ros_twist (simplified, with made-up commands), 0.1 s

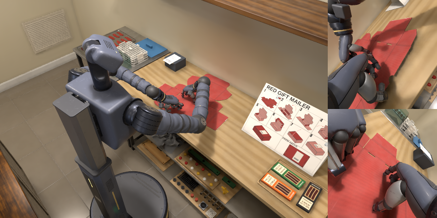R 600 -59 816, 1 0 -100, 12 99 0, 56, tips 9 -2 124, 14 96 126, 6 44 66, -10 41 59, -21 41 54. L 451 -57 826, 6 -4 -100, -83 55 -7, 22, tips 11 -24 103, 16 -78 107, 6 -43 75, -10 -40 67, -21 -39 60. Base. Camera -437 -774 1975, 53 48 -70, 63 -77 -5

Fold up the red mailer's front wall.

right_twist: {linear: {x: -0.006, y: 0.009, z: 0.005}, angular: {x: 0.00, y: 0.00, z: 0.00}}
right_gripper: {position: 0.052}
right_thumb: {thumb_x: 0.006, thumb_y: -0.014, thumb_z: 0.000}
right_index: {index_x: 0.007, index_y: 0.016, index_z: 0.003}
right_middle: {middle_x: 0.000, middle_y: 0.001, middle_z: 0.011}
right_ring: {ring_x: 0.000, ring_y: 0.000, ring_z: 0.000}
right_little: {little_x: 0.000, little_y: 0.000, little_z: 0.000}
left_twist: {linear: {x: 0.032, y: -0.003, z: -0.064}, angular: {x: 0.00, y: 0.00, z: 0.00}}
left_gripper: {position: 0.028}
left_thumb: {thumb_x: 0.010, thumb_y: 0.015, thumb_z: 0.012}
left_index: {index_x: 0.000, index_y: 0.000, index_z: 0.000}
left_middle: {middle_x: 0.000, middle_y: 0.000, middle_z: 0.000}
left_ring: {ring_x: 0.000, ring_y: 0.000, ring_z: 0.000}
left_little: {little_x: 0.000, little_y: 0.000, little_z: 0.000}
cmd_vel: {linear: {x: 0.000, y: 0.000}, angular: {z: 0.00}}
